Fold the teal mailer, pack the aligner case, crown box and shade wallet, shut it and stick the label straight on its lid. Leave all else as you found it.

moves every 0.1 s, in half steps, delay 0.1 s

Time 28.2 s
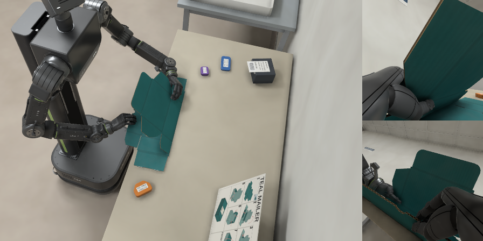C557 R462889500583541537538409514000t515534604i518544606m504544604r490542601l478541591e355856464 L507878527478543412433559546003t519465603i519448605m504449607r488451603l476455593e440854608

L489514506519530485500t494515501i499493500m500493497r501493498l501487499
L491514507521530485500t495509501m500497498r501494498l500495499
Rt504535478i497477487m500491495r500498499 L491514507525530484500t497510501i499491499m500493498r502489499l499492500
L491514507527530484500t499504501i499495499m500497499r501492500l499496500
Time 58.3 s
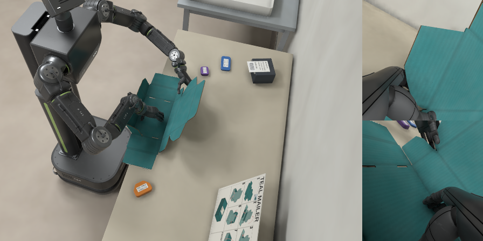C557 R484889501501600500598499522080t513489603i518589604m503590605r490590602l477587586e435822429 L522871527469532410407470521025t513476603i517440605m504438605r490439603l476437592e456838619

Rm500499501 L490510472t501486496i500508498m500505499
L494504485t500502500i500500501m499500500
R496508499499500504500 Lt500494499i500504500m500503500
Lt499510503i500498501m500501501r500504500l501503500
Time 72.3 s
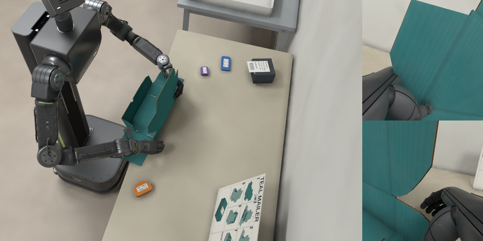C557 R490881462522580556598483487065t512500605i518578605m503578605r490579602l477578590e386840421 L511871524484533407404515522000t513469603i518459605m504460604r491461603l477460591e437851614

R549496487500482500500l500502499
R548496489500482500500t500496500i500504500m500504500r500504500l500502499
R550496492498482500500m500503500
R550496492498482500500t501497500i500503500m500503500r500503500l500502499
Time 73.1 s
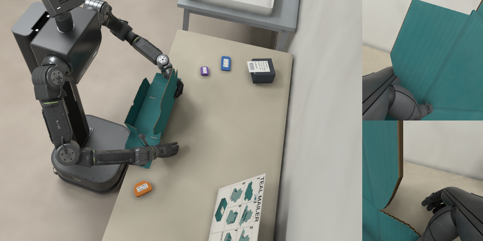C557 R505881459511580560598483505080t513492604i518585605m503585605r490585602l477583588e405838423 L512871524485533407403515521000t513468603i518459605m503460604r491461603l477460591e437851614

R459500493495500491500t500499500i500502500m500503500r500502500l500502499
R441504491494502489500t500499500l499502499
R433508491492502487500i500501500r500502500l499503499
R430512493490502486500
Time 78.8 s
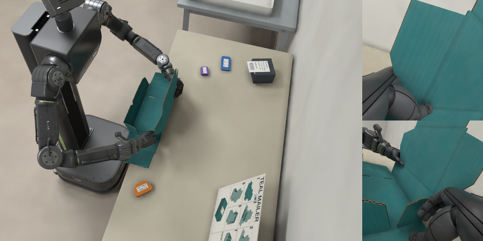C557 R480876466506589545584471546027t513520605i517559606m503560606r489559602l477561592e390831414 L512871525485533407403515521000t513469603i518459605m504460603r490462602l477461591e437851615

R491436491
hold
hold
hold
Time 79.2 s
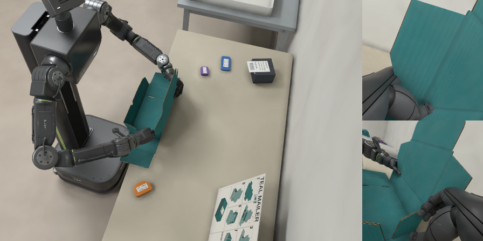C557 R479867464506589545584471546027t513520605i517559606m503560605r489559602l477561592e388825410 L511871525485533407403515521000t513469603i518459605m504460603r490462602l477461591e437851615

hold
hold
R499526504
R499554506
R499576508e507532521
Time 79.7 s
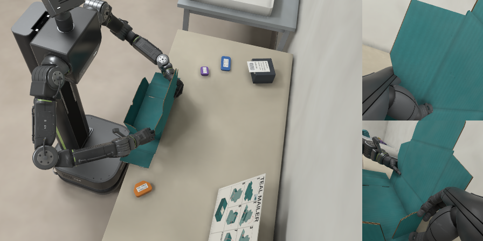C557 R479868464505589546584471546027t513520605i517559606m503560605r489559602l477561592e388825410 L512871525485533407403515521000t513469603i518459605m504460603r490462602l477461591e437851615

R500584510t500501500m500499500e508536524
R503580517498502502500
R506572527493504505500t500503500i500497500m500497500r500497500l500498500
R508552542488510512500t500504499i500497499m500499499l500497500
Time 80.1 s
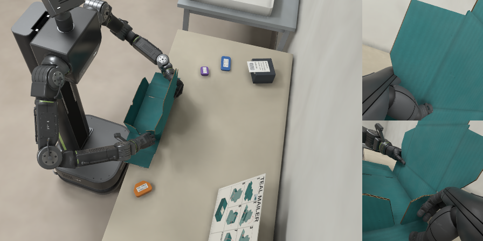C557 R479881466505589546584472546026t513520605i517559606m503559605r489559602l477561592e389831414 L512871525485533407403515521000t513469603i518459605m504460603r490462602l477461591e437851615

R510536552483516518500t501511497i500493498m500497499r500495500l500495500
R511518548t500502500i500498500m500498500
R514508539491508505500t501509498i500495499m500497500r500496500l500495500
R515504533496506497500t502517494i500491498m500495499r500497500 Li497524485r500501500
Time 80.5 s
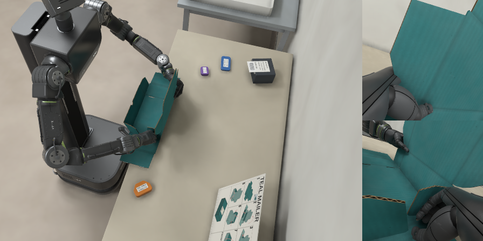C557 R480888474501592539589482542015t513527604i517553605m503556605r489554602l477556592e394834416 L512871525485533407403515521000t514469603i518459605m504460603r490462602l477461591e437851615

R517504531495510491500t502523491i500487496m501493498r500497500l500497500
R517506533492518489500t503524487i500486494m501492497
R519504533486524484500t502516491i499488495m501494498l500499500
R517502533485530481500t501507497i499491497m500498500r500501501
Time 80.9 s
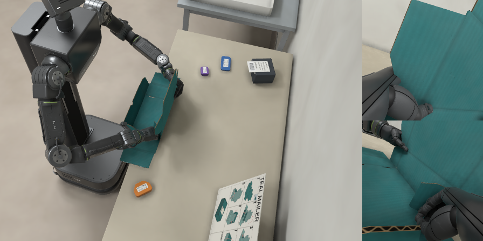C557 R484888479507593535591479536000t514544598i518547603m504547602r490549601l477553592e396837419 L511871525485533407403515521000t513469603i518459605m504460603r490462602l477461591e437851615

R518500529485532481500t500498501i499496499m500501501
R519500523485536479500t500491504i501499501m500503502
R520500517487534482500t499485505i501503502m499504503
R515500510490526486500m499504503
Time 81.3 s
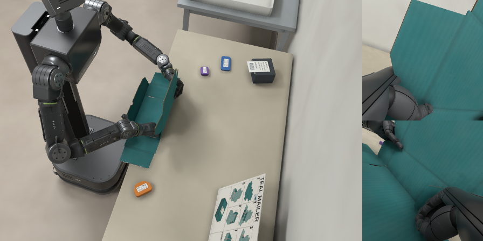C557 R487889483522594525593472522000t513538601i518548605m504548604r490550602l477552592e391847429 L512871525485533407403515521000t513469603i518459605m504460603r490462602l477461591e437851615

R506502503i500503501
R497498495502494502500t500497501m500501500
R488496488509478509500t501497501r500502500
R481494479514468516500
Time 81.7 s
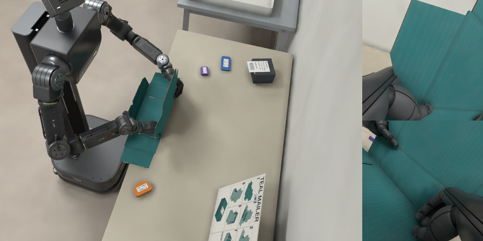C557 R488888484526594522594470518009t512529603i518551606m503551606r490550602l477552592e389852436 L511871525485533407403515521000t513469603i518459605m504460603r490462602l477461591e437851615

R478492472515464521500t501496501i500501499m500502499r500503500l500502500
R477494466517466521500t500498501m500502500r499503500
R478496460515468521500t500498501i500503500m500504500r500504500l500503500
R480496458514476516500t500498500i500504500m500505500l500503500
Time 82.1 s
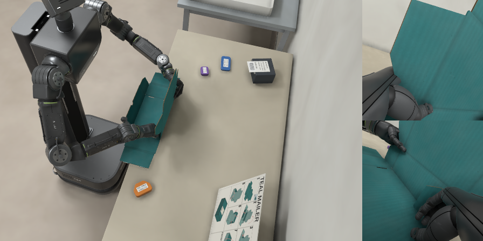C557 R484887481511594533592478533013t513526605i518552605m503552605r489553602l477554592e394842423 L512871525485533407403515521000t514469603i518459605m504461603r490462602l477461591e437851615

R484494459510484512500e512448459
R485492455512486502500t500496500i500504500m500506500r500503500l500504500
R484488449513484494500t500498500i500502500r500502500l500502500
R484478447514484488500t500496500i500504500m500504500r500504500l500504500 Lm501511493r501502499
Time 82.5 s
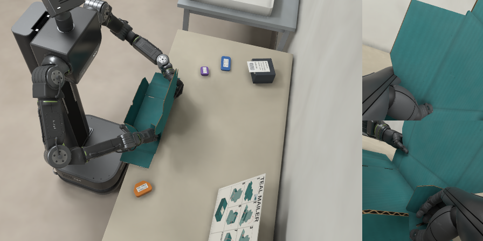C557 R481887474502592539589480542021t513523605i518556605m503558605r490557602l477558592e396832416 L512871525485533407403515521000t514469603i518459605m504461603r490462602l477461591e437851615

R485462451512486486500m500501500
R487442466r500502500
R488424476m500499500 Lm501508495r500501500
R488412484502498498500
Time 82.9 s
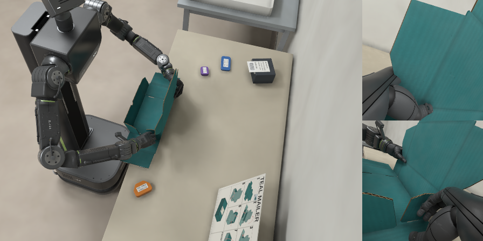C557 R479880467506589545584472546027t513520605i518559605m503560605r490560602l477561592e392828412 L511871525485533407403515521000t513469603i518459605m503461603r490462602l477461591e437851615

R490412486
R493436491 Lm501511493r500502499
R495464495
hold
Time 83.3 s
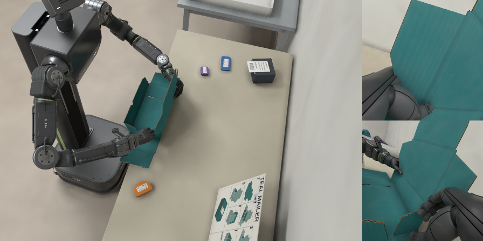C557 R478867465506589545584471546027t513520605i518559605m503559605r490560602l477561592e389821408 L511871525485533407403515521000t513469603i518459605m504460603r490462603l477461591e437851615

Lm501508494
hold
hold
R490504511495512491500t500504500i500495500m500496500r500495500l500496500 L492508497
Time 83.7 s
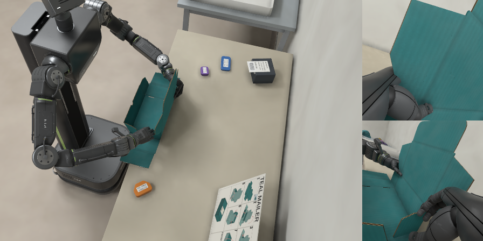C557 R478866465506589546584471546027t513520605i518559605m503559605r490560602l477561592e389821408 L511871525485533407403515521000t513469603i518459605m504460603r490462602l477461591e437851615

R481510519493524483500 L490508498m501510494
R466520521492532474500t500501500i499500500m500501500
R453528517493532468500t500510498i499497499m500498500
R440538509495528465500t500501500i500499500 Lm501509495r501503498
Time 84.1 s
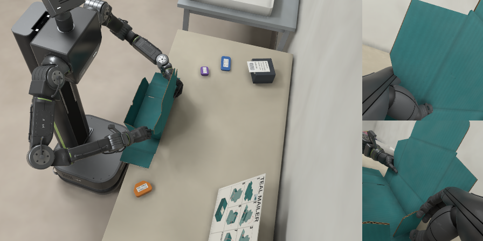C557 R475869467519590540586465537021t513523605i518556605m503557605r490555602l477557592e385819407 L511871525485533407403515521000t513469603i518459605m503460603r489462603l477461591e437851615

R427546499496526463500t500506498i500496499
R417554485494526461500t501512496i500492498m500496499
R407560471492526460500t500497500i500500501m500499500 Lm501510493
R401564460492524460500
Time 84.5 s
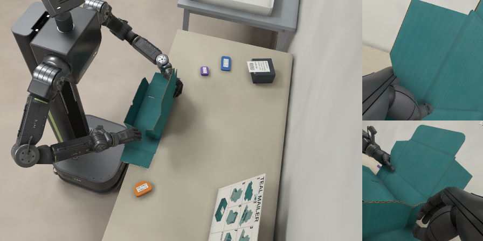C557 R465876466543584534582448525006t513533602i517550604m503553605r490555602l477557592e367826413 L511871525485533407403515521000t513469603i518459605m504460604r490462602l477461591e437851615

R398566456492520458500t499491503m500501501
R398562454493516456500i500502500 Lt497472485m501508495r501502499
R402560454495512457500m500501500
R412558458497506455500
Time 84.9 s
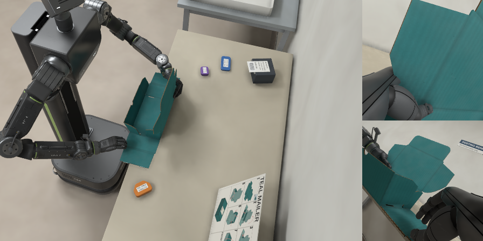C557 R450885459565572526569431519017t513524605i518554606m503554605r490555602l477557592e348830425 L511871525485533407403515521000t513469603i518459605m503460603r490462602l477461591e437851615

R425560462499500455500 Lm501510494r500502499
R450568468502488460500
R478578474505478466500
R508586475507468479500 Lm501509494
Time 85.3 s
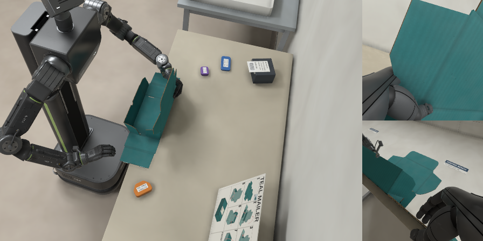C557 R439894454579554528550416520018t512524605i518555605m503555605r490555602l477557592e345833431 L510871525485533407403515521000t513469603i518459605m503460603r490461602l477461591e437851615

R528584474508464489500
R529562480506470499500
R522534487
hold
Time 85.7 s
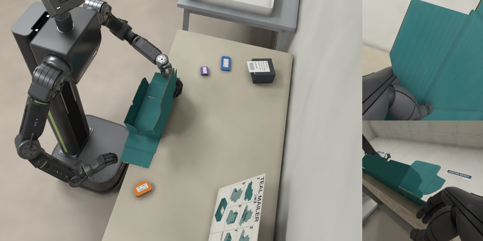C557 R441906451577546544540411524018t512524605i518555605m503555605r490555602l477557592e360844432 L511871525485533407403515521000t513469603i518459605m504460603r490462602l477461591e437851615

hold
hold
hold
hold
hold
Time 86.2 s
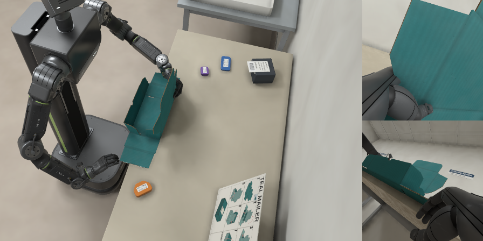C557 R442906450575547545541412524018t512524605i518555605m503555605r490555602l477557592e363845432 L511871525485533407403515521000t513469603i518459605m504460603r490462602l477461591e437851615

R500500498
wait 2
R525498494
R549494487t500499500r500501500
R555478486
R543460486500498500500t500498500i500502500m500502500r500502500l500502500
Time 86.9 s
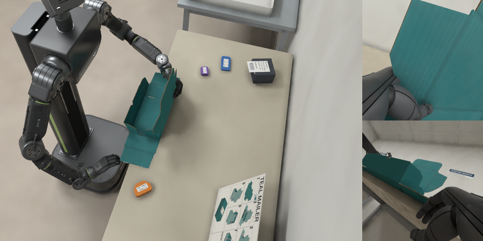C557 R445906450575547545541412524018t512524605i518555605m503555605r490555602l477557592e365846432 L511871525485533407403515521000t513469603i518459605m504460603r490462602l477461591e437851615

R524440488498496502500t500497500i500503500m500503500r500503500l500503500
R510428489497492504500t500498500i500502500m500502500r500502500l500502500
R501424492497490508500t500496500i500504500m500506500r500504500l499504500
R501424496496490512500t500499500i500502500m500504500r500501500l499501500
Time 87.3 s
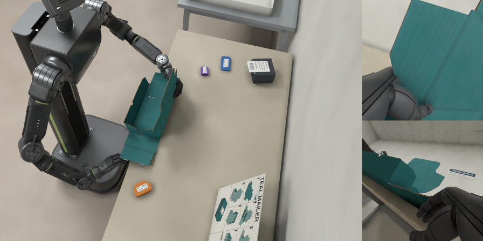C557 R451898447574549546541413526023t512521605i518557605m503557605r490558602l477559592e365841427 L511871525485533407403515521000t513469603i518459605m504460603r490462602l477461591e437851615

R504424503498492514500t500494500i500506500m500509500r500506500l500506500 L499510496501502504500
R507426509498494516500t500498500i500501500m500504500r500501500l500501500 L503510494503502509500
R508430513499494516500t500493500i500506500m500509500r500506500l500506500 L505510495504502513500r501503499
R507436517499494516500t500498500i500501500m500504500r500501500l500501500 L505510495506500515500
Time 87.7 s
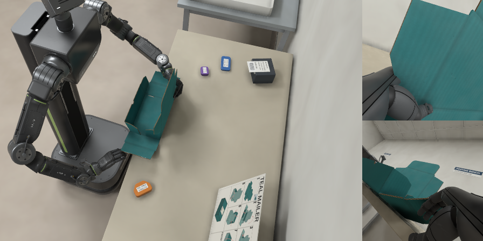C557 R451886447568555549546416530032t512517605i518562605m503563605r490562602l477564592e361830419 L511871525484533407403513521000t513469603i518459605m504460603r490462602l477461591e438851615

R508442524499496516500t500493500i500507500m500509500r500507500l500507500 L505510495506500515500
R508448528499498516500t501498500i500502500m501504500r500502500l500502500 L505510495506500515500
R509452532501498516500t501493500i500507500m501508500r500507500l500507499 L503510496
R507454533501498516500t500498500i500502500m501504500r500502500l500502499
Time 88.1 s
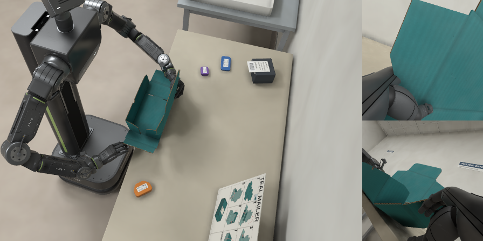C557 R452877451561561550553421531044t512512605i518566605m503570605r490567602l477569592e360821413 L512871524482534408402506521000t513469603i518459605m504460603r490462603l477461591e442848617

R509456534502500514500t500493500i500507500m500508500r500507500l500505500
R507458535502500514500t500497500i500503500m500504500r500503500
R508464538502504514500t500492500i500508500m500509499r500508500l500505499
R508470540500506514500t500496500i500505500m500506499r500504500
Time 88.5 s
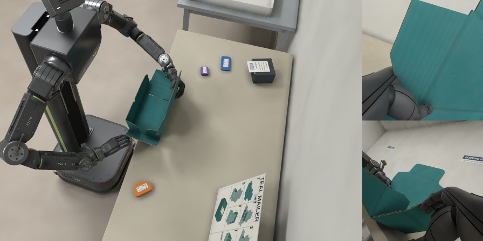C557 R454870456555566550560426531055t513507605i518572606m504576605r489573602l477575592e360815410 L513871524481534408402503522000t513469603i518459605m504460603r490462603l477461591e444847618

R507474544500508512500t500492499i500511499m500505499r500508500l500506497
R505476545502508512500i500510499m500500501
R505476545502508512500t500493500i500513499m500502501r500507500l499508497
R505480547502510512500t500497500i501509499m500500501r500502500l499505498
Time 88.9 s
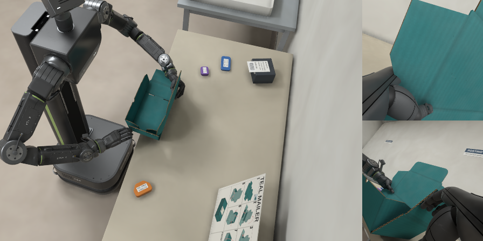C557 R455866463552570548567431528069t513499604i517579605m504583604r489580603l477578591e359814410 L513871524481534408402503522000t513469603i518459605m504460603r490462603l477461591e444847618

R503484555500514510500t500495500i501512497m500504500r500505500l500506497
R503490561501518508500i502511497l500504498
R500492567501520506500t500494499i502514495m500506500r500506500l500506497
R500492563503518505500i503512495
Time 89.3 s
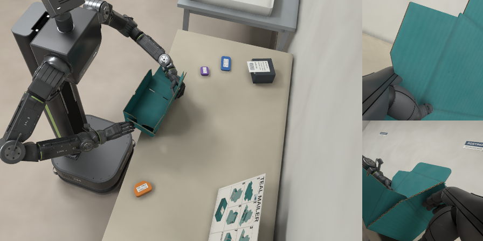C557 R456864470551573545573436522079t512493604i516586605m504585605r489586603l477583588e355820415 L513872524480534408402503522000t513469603i518459605m504460603r490463602l477461591e444847618

R501494547502514502500 Lt499473486i497524486m500508496r500503498
Ri504508496
Lt498474486i497525485m500509494
Ri505506497 Lm499512491
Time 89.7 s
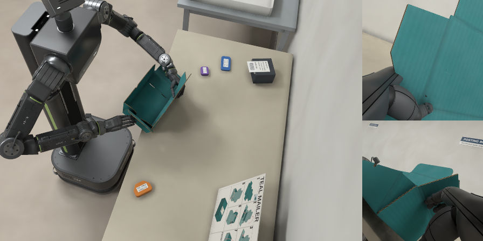C557 R455863478553574542576437514080t512490603i516591603m504589605r489590603l477588586e349831425 L513872524480534408403502522000t514468603i518458605m506461604r490465601l477461591e444847618

hold
Ri506504498 Lm500508494
R498504498t500501501i506503499m500499500r500499500l500499500 Lm500507496
R496512487i506502499
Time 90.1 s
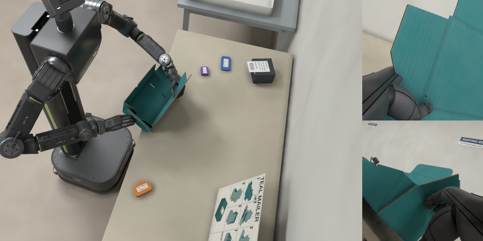C557 R455862478554573542576436514080t512490603i516592603m504589605r489590603l477588586e348831426 L513872524480534408403502522000t514468603i518458605m504461603r490465601l477461591e444847618

R495518479t500502501i505500500m500498500r500498500l500499501 Lt497473486m500509494
R494522471i504499501 Lm499512491
R493522468t500502501i501500500m499500500r500496500l499499501
R491522466t500507502i498497501m500499500r500496500 Lm500508495
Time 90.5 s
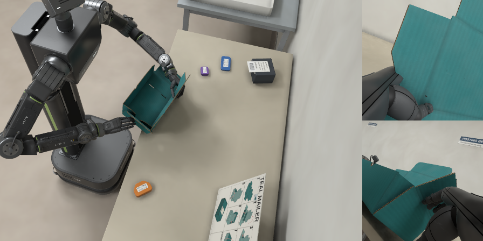C557 R455865475554573542576437514080t513492604i519588605m504588605r489588603l477586587e349829424 L513872524480534408403502522000t514469603i518458605m504461603r490465601l477461591e444847618

R491522466t500508502m500499500 L500500498m501506496
R489522466 L502500498
R489522466t500506501i500498500m500497500r500499500l500499500 L506500499
R487522466t500505501i500498500 L508498499m502503498
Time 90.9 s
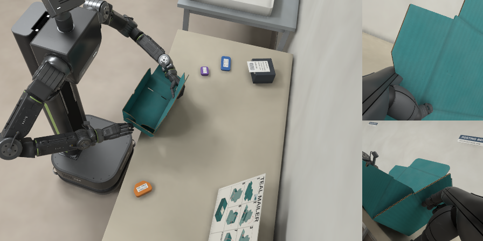C557 R454868470553574542576437515074t513499606i517584606m504587605r489584603l477584588e349825421 L513873524480534408402502522000t514469603i518458605m502461603r490465601l477461591e444847618

R487522466t500506500i500498500m500497500r500498500l500499501 L511498498
R487522468t500506500i500498501m500497500r500497500 L511498498m501504497
R487522468t500506500i500498501m500497500l499500500 L509498497m501508495
R487522468t500506500i500496501m500497500r500497500 L508498499
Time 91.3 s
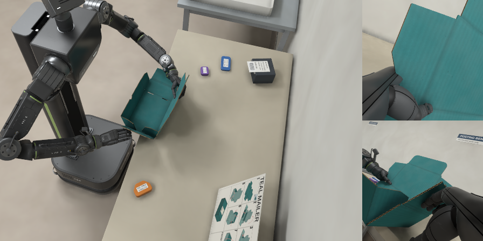C557 R452872464553574542576437515063t513506606i517580606m504583605r490582603l477581589e349822419 L515872523480535408402502522000t513469603i518458605m504460604r490464601l477461591e445847617

R485522469t500506499i500496500m500497500l500499501 L508498499m501505497
R484524471t500506499i500497500m500497500 L510498500m502503499
R482526473t500507499i500496499m500496500r500498500l501498501 L508498499
R482528473t501509498i500494499m500494500r500497500l500497501 Lm501505498
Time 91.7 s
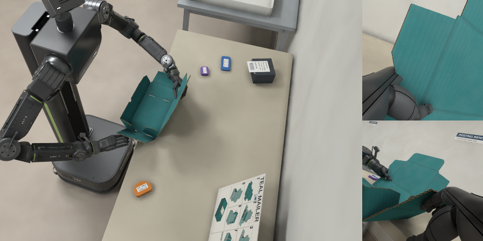C557 R450876459553574542576437515051t513513606i517575607m504580605r490579603l477580590e350820417 L516872523480535408402502522000t513469603i518459605m503461603r490464601l477461591e446847616

R482528475t500489499i501500498m500496500r500496500l500497501 Lm501508495
R482528475
R475522480t499489500i501501499m500497500r500496500l500497501 Li497525485m502504497
R464514486i500499500
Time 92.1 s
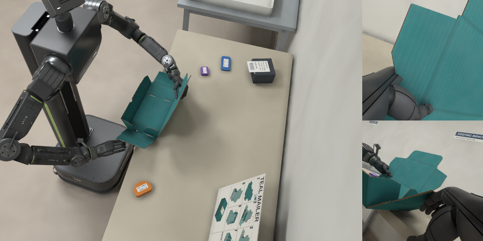C557 R447880454553574542576437515051t513510605i518573606m504575605r490575602l477577591e350819416 L517872523480535408402502522000t513469603i518459605m502461604r490464601l477461591e446847615

R452508494500500502500t500502500i500497500m500496500r500496500l500496500
R447504500t500509500i500495500m500498500l500497500 Lm501508495
R455502501t500500499i500498500m500498500 Lm500509494
R469500501t500504500i500497500m500498500
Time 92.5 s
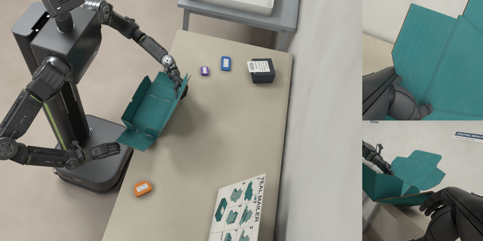C557 R441882453553574542576437515049t513509605i518570605m504571605r490571602l477572592e348816417 L517872523480535408402502522000t513469603i518459605m504461604r490464601l477461591e446847615

R486500502t500498500i500501500m500499500 Lm501504498
Rt500499500 Lm501506497
hold
hold
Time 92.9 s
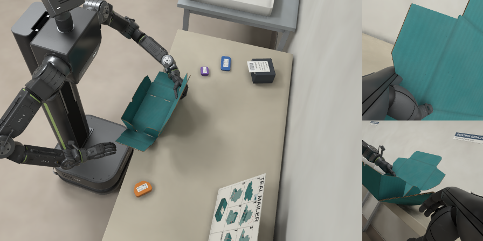C557 R437882453553574542576437515047t513510605i518569605m504570605r490571603l477572592e346814417 L517872523480535408402502522000t513469603i518459605m503461604r490464601l477461591e446847615

Lm501508495
hold
R498498502 L500498502
R495498503 Lm502503497
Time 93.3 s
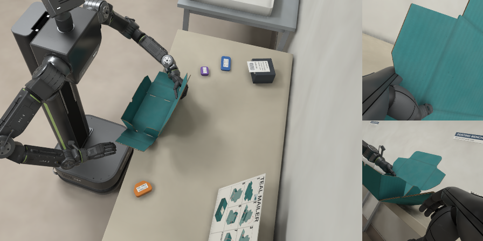C557 R437883453553574542577437515048t512509604i518570605m504570605r490571603l477572592e346814417 L517872523480535408402502522000t513469603i518459605m502461604r490464601l477461591e446847615

L499500504
hold
L500500502m501509495
Lm500510494
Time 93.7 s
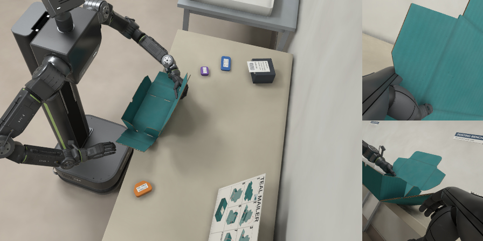C557 R437882453553574542577437515048t512509604i518570605m504570605r490571603l477572592e346814417 L517872523480535408402502522000t513469603i518459605m504460603r490464601l477461591e446847615

Lm500508495r501503498
R503498494t500502500i500498500m500498500r500497500l500498500 Li497525484m501505496
R518488464509494497500t500506500i500497500 Lm501507495
R539474431519492497500t500502500i500498500r500498500 Lm500509494
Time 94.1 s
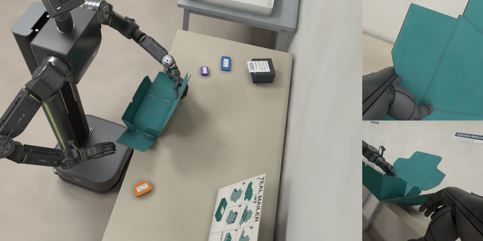C557 R437882453553574542577437515048t512509604i518569605m504569605r490570603l477571592e346814417 L517872523480535408402502522000t513469603i518459605m504461603r490464601l477461591e446847615

R571458424524496502500t500506500i500497500m500498500 Lt497472485m501505497
R599448439527504508500t500499500i500501500m500499500 Lm501503498
R615438465526512516500i500501500 Lm501506496
R622430487525518520500t500497500i500501500m500501500
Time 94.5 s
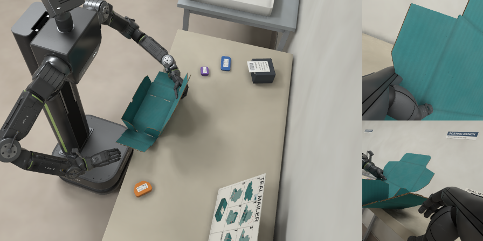C557 R446877443551569551577437509040t513514605i518566605m504567605r490568603l477570592e355811410 L517872523480535408402502522000t513469603i518459605m503461603r490464601l477461591e446847615

R621424505524522526500 Lm501504497
R619418517524526528500 Lm501503498
R613414526523528532500
R608412531521528536500
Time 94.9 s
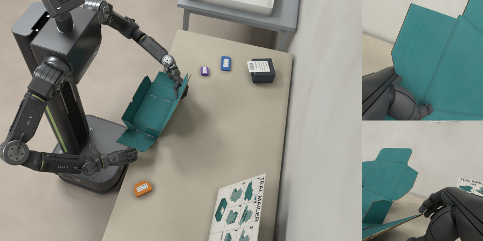C557 R466866442547568556585447492044t512511605i518568605m504568605r490568603l477570592e364812407 L517872523480534408402502522000t513469603i518459605m502461603r490464601l477461591e446847615

R600410532520526538500
R592412531518524539500
R581416527516522541500
R573420526514520543500
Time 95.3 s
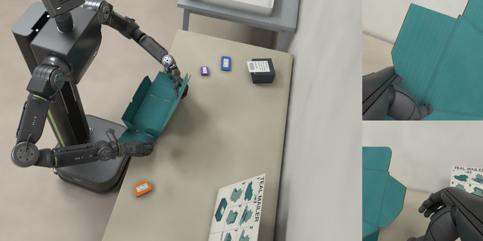C557 R483852446542571557591467474044t512511605i518568605m504568605r490568603l477570592e376810404 L517872523480534408402502522000t513469603i518459605m502461603r490464601l477461591e446847615

R563426524511516544500
R555432521509512546500
R548442516507508548500
R538454514502504549500
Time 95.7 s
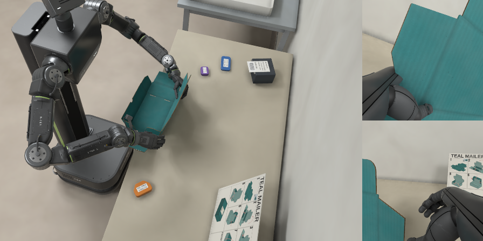C557 R494841449530575559592493463044t512511605i518568605m504568605r490568603l477570592e390810403 L517872523480534408402502522000t513469603i518459605m502461603r490464601l477461591e446847615

R528468515496500548500
R518480515491496545500
R508488511491494533500
hold
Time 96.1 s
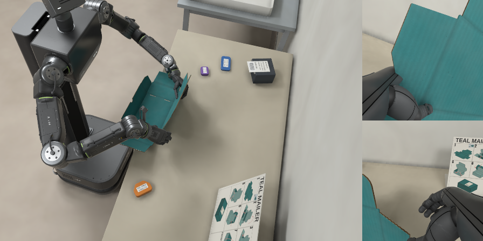C557 R499835451509580559591518461044t512511605i518568605m504568605r490568603l477570592e404809405 L517872523480534408402502522000t513469603i518459605m502461603r490464601l477461591e446847615

hold
hold
hold
hold
